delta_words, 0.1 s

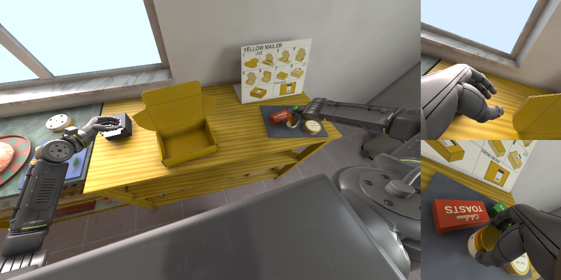R 428 560 464, 0 100 0, 42 0 91, 41, tips 14 13 104, 18 66 105, 3 67 105, -10 61 102, -23 62 92. L -373 444 354, 75 47 46, 52 0 -85, 22, tips 13 -22 105, 18 -57 105, 3 -57 105, -11 -57 102, -23 -59 92. Base. Head -17 58. Camera 632, 0 85 53, 100 0 0

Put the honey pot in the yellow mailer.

R left 21 up 41 near 6 ccw 6 close 15t500512498i500493499m500495499r500500500l500500500 L near 1t500500500i500499500r500499500l500500500 B500500500 E499499
